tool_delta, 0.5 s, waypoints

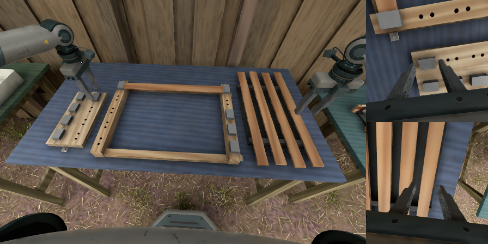R 484 488 407, 0 100 1, 100 0 -5, 55. L -411 516 546, 0 100 0, -6 0 -100, 58. Base. Head 3 54. Camera 574, 0 81 59, 100 0 0

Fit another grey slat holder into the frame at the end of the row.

R500500500 L500500527500500499460 B500500500
